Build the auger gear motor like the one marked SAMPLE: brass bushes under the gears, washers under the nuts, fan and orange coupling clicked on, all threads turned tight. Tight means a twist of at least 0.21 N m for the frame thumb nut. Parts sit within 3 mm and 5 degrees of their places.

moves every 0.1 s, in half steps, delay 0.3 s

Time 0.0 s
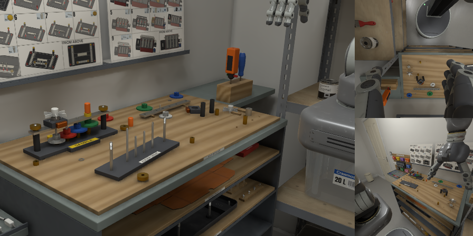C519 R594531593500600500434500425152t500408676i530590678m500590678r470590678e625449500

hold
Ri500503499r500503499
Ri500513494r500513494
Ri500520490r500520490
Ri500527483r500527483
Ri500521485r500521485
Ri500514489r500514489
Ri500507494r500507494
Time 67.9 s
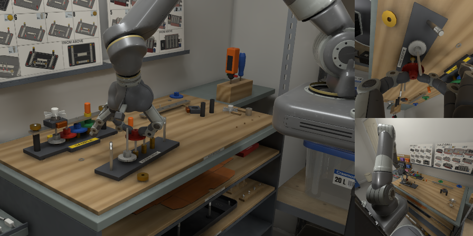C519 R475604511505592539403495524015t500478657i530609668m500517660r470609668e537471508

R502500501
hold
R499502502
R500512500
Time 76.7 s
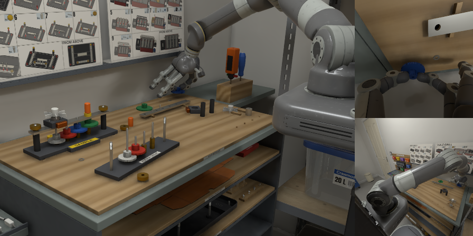C519 R504615678471592528422494437015t500478658i530611667m500516660r470611668e585509593

R485476376498516499500
R483478376498518499500
R481478375498518499500e455428420
R480478377499518497500r500500499e457436417
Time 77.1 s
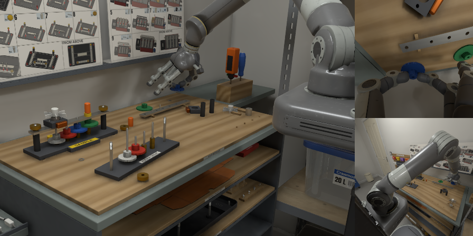C519 R502608657473591530418494444015t500478658i530610668m500516660r470611668e584490583

R482480377499520497500i500499501
R480480377498520499500i500498501r500499501
R480480377498520499500r500499501
R480482377498520499500
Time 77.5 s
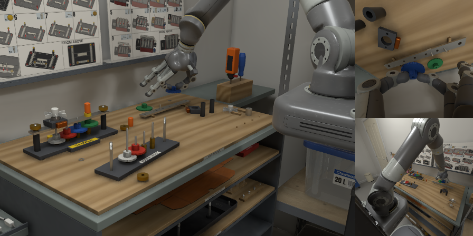C519 R499603629477592533411494455015t500478658i530610668m500516660r470610668e574473565

R479484379499520497500
R478484376499520497500
R478484376498520499500
R480486377500520500500
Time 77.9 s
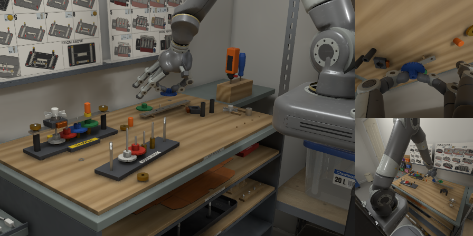C519 R494598599483592536404493472015t500478658i530608669m500516660r470609669e564461540

R478488376501522498500e485492453
R478490376499522497500
R477492380498522499500
R478494378498522499500
